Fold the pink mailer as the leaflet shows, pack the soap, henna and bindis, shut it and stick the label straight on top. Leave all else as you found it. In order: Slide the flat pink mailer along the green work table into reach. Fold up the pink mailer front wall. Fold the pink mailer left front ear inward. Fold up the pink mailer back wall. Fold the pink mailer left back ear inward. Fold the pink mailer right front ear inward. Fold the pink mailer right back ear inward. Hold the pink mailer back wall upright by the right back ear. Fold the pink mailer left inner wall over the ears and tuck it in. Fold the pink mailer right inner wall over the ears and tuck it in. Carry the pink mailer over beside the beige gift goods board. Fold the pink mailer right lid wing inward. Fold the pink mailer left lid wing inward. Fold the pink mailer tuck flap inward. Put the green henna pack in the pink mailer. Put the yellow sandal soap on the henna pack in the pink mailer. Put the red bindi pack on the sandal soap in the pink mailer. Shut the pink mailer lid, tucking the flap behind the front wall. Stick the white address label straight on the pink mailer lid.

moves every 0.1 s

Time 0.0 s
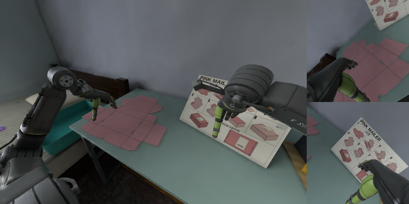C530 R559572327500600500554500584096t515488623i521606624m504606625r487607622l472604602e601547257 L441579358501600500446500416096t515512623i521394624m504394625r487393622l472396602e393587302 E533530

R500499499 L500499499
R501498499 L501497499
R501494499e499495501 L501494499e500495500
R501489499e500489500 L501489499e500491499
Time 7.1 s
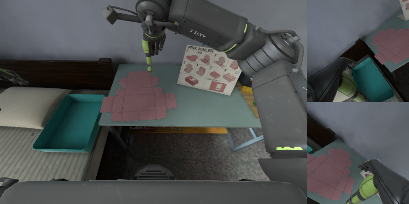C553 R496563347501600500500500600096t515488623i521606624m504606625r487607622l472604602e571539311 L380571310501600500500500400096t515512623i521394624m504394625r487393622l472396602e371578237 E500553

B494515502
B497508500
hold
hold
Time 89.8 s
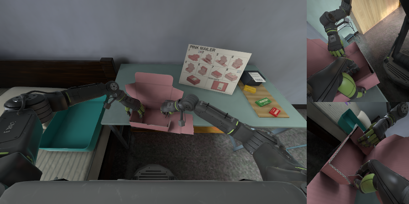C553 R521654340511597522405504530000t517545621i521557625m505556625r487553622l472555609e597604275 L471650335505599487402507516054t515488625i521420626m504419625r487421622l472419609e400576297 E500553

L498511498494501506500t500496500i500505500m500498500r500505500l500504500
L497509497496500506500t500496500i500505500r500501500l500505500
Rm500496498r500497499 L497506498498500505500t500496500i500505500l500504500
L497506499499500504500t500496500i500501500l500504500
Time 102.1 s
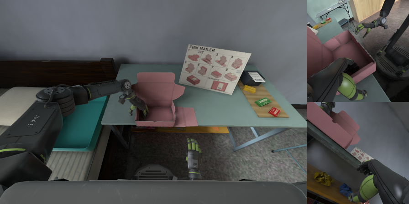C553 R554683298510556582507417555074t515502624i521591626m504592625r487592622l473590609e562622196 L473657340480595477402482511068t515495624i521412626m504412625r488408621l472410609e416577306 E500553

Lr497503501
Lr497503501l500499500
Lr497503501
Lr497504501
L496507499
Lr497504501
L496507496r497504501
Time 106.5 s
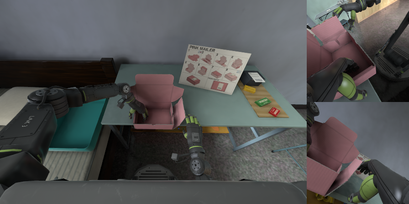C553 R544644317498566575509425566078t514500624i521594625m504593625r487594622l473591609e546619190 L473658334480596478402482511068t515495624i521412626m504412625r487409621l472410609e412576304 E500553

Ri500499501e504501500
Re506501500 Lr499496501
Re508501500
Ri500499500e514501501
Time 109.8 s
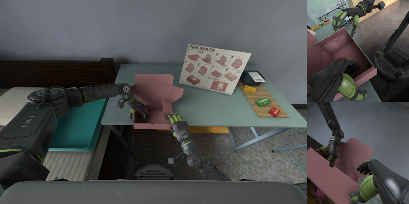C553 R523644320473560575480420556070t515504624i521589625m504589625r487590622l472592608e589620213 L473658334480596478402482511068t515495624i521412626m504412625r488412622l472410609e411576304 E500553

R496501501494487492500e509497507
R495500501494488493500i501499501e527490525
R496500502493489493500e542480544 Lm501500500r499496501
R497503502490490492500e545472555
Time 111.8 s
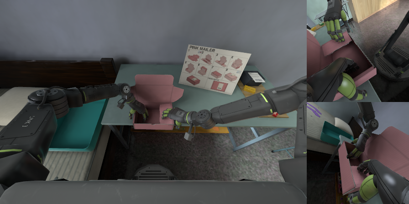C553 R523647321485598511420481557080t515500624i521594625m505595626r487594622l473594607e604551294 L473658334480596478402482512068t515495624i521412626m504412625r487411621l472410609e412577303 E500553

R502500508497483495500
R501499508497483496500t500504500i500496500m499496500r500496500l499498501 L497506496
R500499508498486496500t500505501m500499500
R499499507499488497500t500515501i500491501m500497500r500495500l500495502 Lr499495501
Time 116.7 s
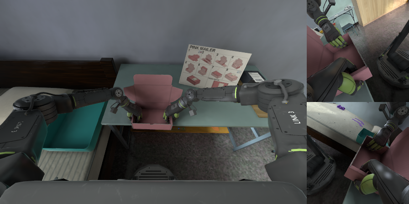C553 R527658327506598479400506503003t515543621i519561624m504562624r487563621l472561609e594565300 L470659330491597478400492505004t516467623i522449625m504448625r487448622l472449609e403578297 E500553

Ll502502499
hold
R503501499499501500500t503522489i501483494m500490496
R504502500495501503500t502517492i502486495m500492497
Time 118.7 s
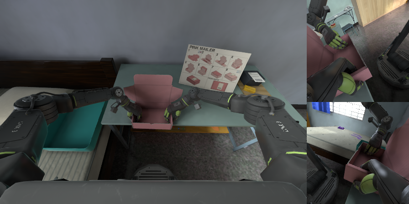C553 R527658329487591460401486501005t516541623i521561625m504561624r487562621l473561609e591580298 L470659331491597478400492505003t515468623i521450625m502449625r487449622l471450609e404578299 E500553

R504510498i500494498
R504510498
hold
R504510498
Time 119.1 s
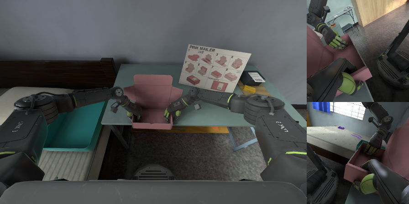C553 R527658329487591461401486501005t516541622i521561625m504561624r487562621l473561609e591580298 L470659331491597478400492505003t515468623i521450625m502449625r487449622l471450609e404578299 E500553

Li498522488m503513492l501501500
hold
R504509498494502499500t500509497i499493498 Lt504464483m502512493
R505507496498504499500t501514495i499490497m500496499l500499500 Lm499510495l500502499
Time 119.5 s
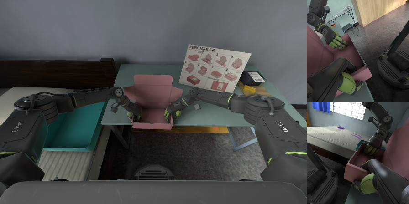C553 R527658329487591461401486501005t516541622i521561625m504561624r487562621l473561609e591580298 L470659331491597478400492505003t515468623i521450625m506449625r487449622l472450610e404578299 E500553

R505504495501505499500t501515494r500499500e513505489
R505503495500504499500i499489496m500495498 Lm500511494
Ri499488496m500494498
Rt501514494l501498499
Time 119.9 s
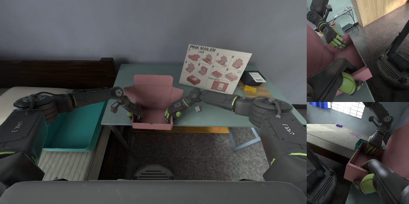C553 R527658327487592464401487504004t516542622i521561625m504561625r487562621l472561609e595581294 L470659330491597478400492505003t515468623i521450625m507449625r487449622l472450609e403578297 E500553

hold
R504502497 L497499499t504466485i498521490m497509495l501502499
R503494499 L497491500t504470487i498518491r501506497
R503487502 L497484502t503473489i498517492m498508496l502502500
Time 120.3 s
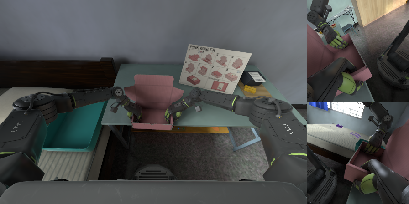C553 R527658327487592463401487504004t516542622i521562625m504561625r487562621l472561609e595580294 L470657330491597478400492505004t515468623i521450625m504449625r487449622l472450609e403577297 E500553

R501484509 L495484509t503475490m500509495r501505498
R500488514 L494488515t503476491i497516492
R500493511 L494494511t503477492i497515493m501508496
R502497505 L496498504t502478492
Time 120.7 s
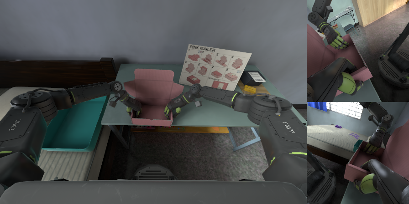C553 R526653331486592463401487505004t516542622i521562625m504562625r487562621l472561609e594579295 L469652334491597478400492505004t515468624i521450625m504449625r487449622l472450610e404575298 E500553

Li499514494l501502499
L497499500t503479493i502513495
Li500514494m500507496l501502499
Li495515493l500502499
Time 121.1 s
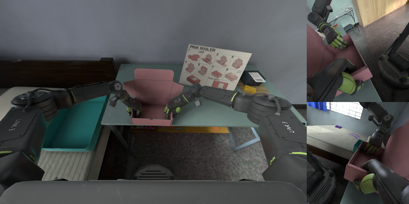C553 R526653331486592463401487505004t516542622i521562625m504561625r487562621l472561609e594579296 L469652335491597478400492505004t516468624i523450626m505449625r487449622l473450610e404575299 E500553

B500497500
B500491500
B501483501
Rm500493497l501499500 Li492515492 B501476501
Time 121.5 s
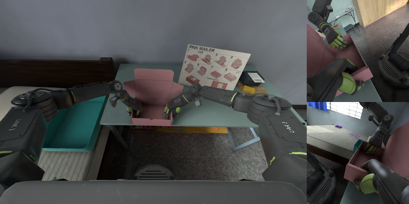C553 R527653331487592462401487505004t516542622i521562625m504562625r487562621l472561609e595579296 L470653335491597478400492505004t517469624i527451625m504449625r487450622l473450609e405575299 E500553

B502470501
B502464501
Li495515493 B502458502
Lr501505498 B502453502
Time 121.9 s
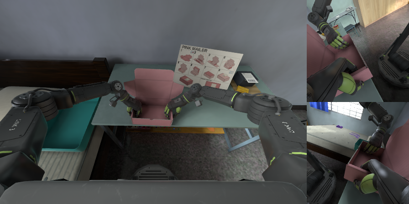C553 R527653331486592462401487505004t516542622i521562625m504561625r487562621l472562609e594579295 L470652335491597478400492505004t516469624i523450625m504449625r487449622l472450610e405575299 E500553

Ll501502499 B502449502
Li500513494 B503444502
B503440503
B503438503
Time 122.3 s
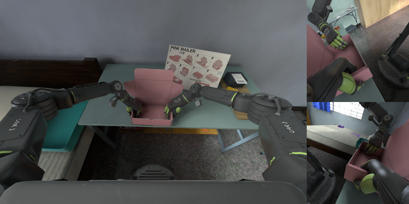C553 R527653331486592463401487505004t516542622i521562625m504561625r487562621l472562609e598579296 L470652335491597478400492505004t516468624i522450625m504449625r487449622l473450609e408575299 E500553

Li496515493l500501500 B503436503
B503433502
Li495516492r501506497 B503433502
Rt503513495m501492497 B503432503
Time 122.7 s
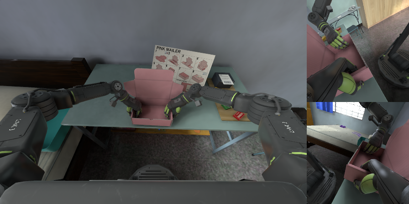C553 R526653331486592462401487505004t516542622i521562625m504561625r487562621l472562609e594579295 L469652335491597478400492505004t517469624i524450625m504449625r487449622l473450610e404575299 E500553

B503433503
Li497515493l501502499 B503434503
B503436502
B503438503
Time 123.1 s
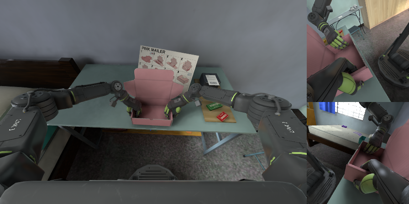C553 R526653331486592463401487505004t516542622i521562625m505561625r487562621l472562609e597579296 L469652335491597478400492505004t516469624i522450625m504449625r487449622l473450610e407575299 E500553

B503442503
B503446502
B503449502
B502454502
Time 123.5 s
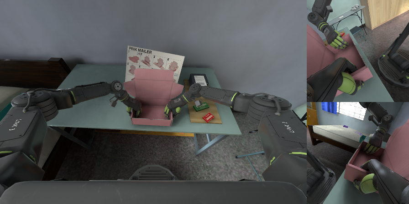C553 R526653331486592463401487505004t516542622i521562625m505561625r487562621l472562609e593579296 L469652335491597477400492505004t516469624i523450625m504449625r487449622l473450610e403575299 E500553

B502460502
B501467501
B501473501
Ll499501499 B501479501
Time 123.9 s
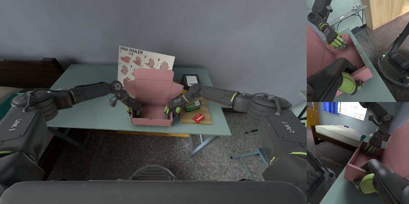C553 R526653331486592463401487505004t516542622i521562625m505561625r487562621l472562609e592579295 L469652335491597477400492505004t516469624i523450625m504449625r487449622l473450610e403575298 E500553

B501485501
B500492500
hold
hold
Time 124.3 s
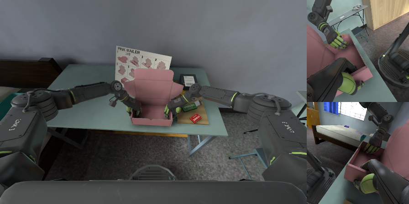C553 R526653331486592463401487505004t516542622i521562625m505561625r487562621l472562609e593579295 L469652335491597477400492505004t516469624i523450625m504449625r487449622l472450609e403575298 E500553

hold
Lt501479493r502507497l501501500
hold
hold
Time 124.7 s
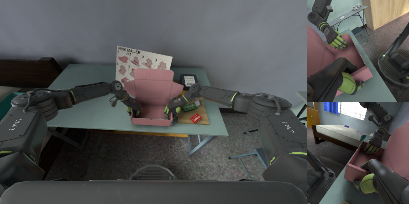C553 R527653331486592463401487505004t516542622i521562625m505561625r487562621l472562609e594579296 L470652335491597477400492505004t516469624i523450625m504449625r487449622l472450609e404575299 E500553

R500504499500500500500m500491496 L500504499500500500500
R500509499 L500510498
R500512499 L499512499
R500511499 L499510499
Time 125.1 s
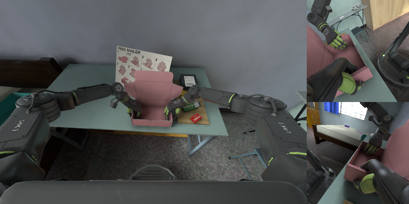C553 R526657331486592462401487504004t516542622i521561625m504561625r487562621l473561609e592581296 L470656335491597477400492505004t516469624i523450625m504449625r488450622l473450609e405578299 E500553

L499506499
R501501499
hold
Lt500478492r501506497
R500499499500500500500
hold
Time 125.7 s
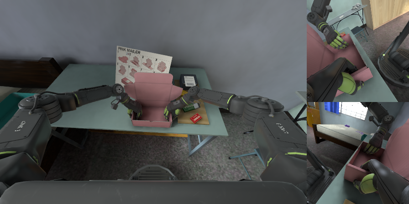C553 R526658331487592463401487504004t516542623i521561625m504561625r487562621l473561609e591582296 L469658335491597477400492505004t516469624i523450625m504450625r487450622l473450609e406579298 E500553

hold
hold
R500499499500500500500
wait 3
Ri500490496m500493496l499499500 Lt500479493m501505498
Rt501507497i500495498m500497498l499500500 Lt500490497i498507497m500503499r501503499
Rt500499500i500501500m500501500l500501500 Lt500501500i500499500m499500500r500499500l500499500
Rt500498500i500502500m500502500r500503500l500502500 Lt500502500i500498500m500498500r500498500l499498500
Rt500496500i500504500m500504500r500505500l500504500 Lt500504500i501495500m500495500r500495500l500496500
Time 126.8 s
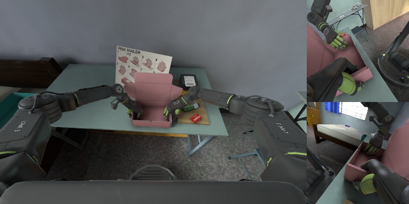C553 R526658331487592463401487504008t516540623i521563625m504563625r487563621l472562609e591582296 L469658335491597477400492505009t516472624i523448625m504448625r487448622l473449609e406579298 E500553

Rt500485501i500510500m500511500r500511500l500509500 Lt500510500i502484500m500485500r499482499l500484500
Rt499484501r500507501l500510500 Lt499512500i500480500m500481500r500484500l500479500
Rt499488501i500505500m500505500l501510500 Lt499505500i499485500r501490499
Rt499494501l500504500 Lt499499500i498493500m500493500r501493500l500491500
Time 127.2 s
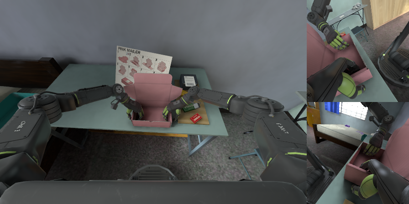C553 R526658331487592463401487504032t516525624i521572625m504572625r487571622l472573609e591582296 L469658335491597477400492505037t515482624i523430625m504430625r488432622l473429609e405579298 E500553

Ri500499500 Lt500496500i498499500
Rr500501500
R500486498500501500500 L500486498t500499500i499500500
R500467496t500499500i500501500m500501501r500502500l500501500 L500467496t500501500i500499500m500499500r500499500l500499500
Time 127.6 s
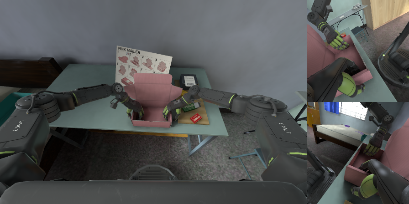C553 R526654331486592463401487504034t515522624i521571625m504572625r487572622l472574609e592581295 L469654334491597477400492505034t515478624i521429625m504428625r488428622l473427609e405578298 E500553

R503455496501504499500 L503455496502498500500t500502500i500498500m500498500r500498500l500498500
R507455495504508498500m500501500e528469491 L508456497504494499500t500501500m500499500r500499500e486476498
R510464496506511496500t500497500i500502500m500502500r500502500l500502500 L514466501506490498500t500504500i500495500m500496500r500496500l500495500
R512476497508514495500t500499500i500501500m500501500r501500500l500501500 L519478504507487497500t500501500i500499500m500499500r500499500l500499500
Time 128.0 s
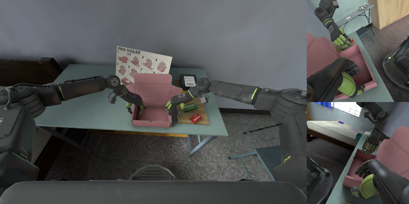C553 R529639330486594469401490514036t515521624i521573625m504573625r487574622l472575609e604569291 L473639334494598482400493496039t515480624i521426625m504426625r488426622l473424610e398568297 E500553

R514485498509515495500t500496500i500503500m500503500r500503500l500503500 L521490505508486496500t500507500i500494500m500493500r500493500l500494500
R514489499509515496500t500499500i500501500m500501500r500501500l500501500 L521496506509485496500t500501500i500499500m500498500r500498500l500498500
R513492498509515496500t500496500i500504500m500504500r500504500l500504500 L519500505509485497500t500508500i500492500m500492500r500492500l500492500
R513494498509515495500t500499500i500501500m500501500r500501500l500501500 L517502503507486498500t500501500i500498500m500498500r500499500l500496500e505494505
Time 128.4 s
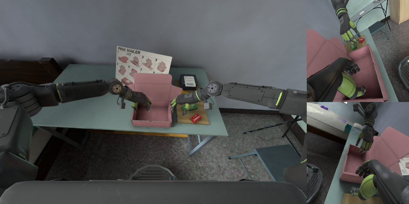C553 R535635330488598485406494535042t515519624i521575625m504576625r487576622l472578609e614561283 L482637337501600494403500474048t515484624i521422625m504421625r488421622l473418610e397566297 E500553

R513495499509515495500t500495500i500504500m500504500r500504500l500504500 L514505502506486498500t500509500i500492500m500492500r500492500l500492499e505494505
R512496500508515495500t500499500i500501500m500501500r500501500l500501500e508479492 L511508502504486499500t500502500i500499500m500498500r500499500l500499500
R512496501508516497500t500495500i500505500m500504500r500505500l500504500 L508512501502486500500t500509500i500492500m500492500r500491500l500496499
R512496501507517498500t500499500i500501500m500501500r500501500l500501500 L506515501502486501500t500503500i500499500m500498500r500499500l500497499
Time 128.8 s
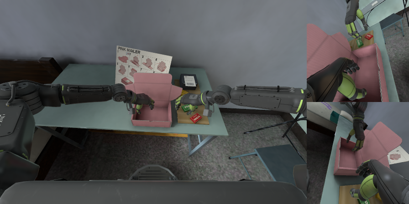C553 R541632331493600502418493557050t515514624i521580625m504580626r487580622l472582609e618552278 L487641339503600501412503453064t515492625i521414626m504413625r488413622l473412609e400565299 E500553

R511496503506517500500t500496500i500504500m500504500r500504500l500504500 L504517500501485501500t500509500i500491500m500492500r500491500l500495499
R511496505506517502500t500499500i500501500m500501500r500501500l500501500 L502519500500485501500t500504500i500497500m500499500r500499500l500499500
R512497507506517504500t500496500i500503500m500503500r500503500l500503500 L500520500499486501500t500509500i500491500m500492500r500491499l500494498
R512497508505517505500t500499500i500501500m500501500r500501500l500501500 L500520499499486502500l500494498
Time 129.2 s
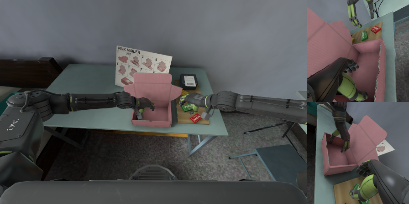C553 R546631334490599512435485575055t515511625i521582625m504582625r487583622l472585609e623557270 L488650340501600501424501435079t515501625i521406626m504407625r488406622l473406607e402574298 E500553

R511497510504516507500t500497500i500503500m500503500r500503500l500502500 L500519499499490501500
R509497511503516509500r500502500 L499518499r500498500
R508498512502514511500l500501500 L499517499500499500500
R507498512502513512500 L499516499l499498499e506506500
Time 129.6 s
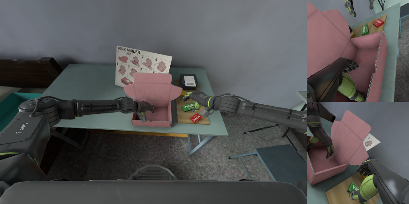C553 R550630340480596519456474586060t514510625i521584625m504584625r487585622l472587609e625563264 L488658339500600500428500430085t515504625i521404626m504404625r488403621l473404607e404581297 E500553

R506498513501512514500 L499511499
R505498513501512515500
R504499513501511514500
R503498513501511514500
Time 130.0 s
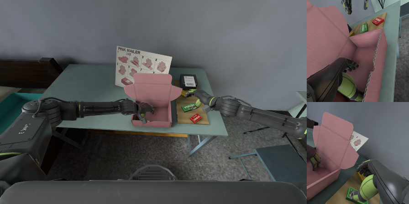C553 R551630346464590525478466591060t514509625i521584625m504584625r487585622l472587609e625569261 L488660340500600500428500430085t515504625i521404626m504404625r488403621l473405607e405583297 E500553

R499498513501511515500 Lm501499500
R496500513501512514500
R485501511500510512500
R470501509500507508500
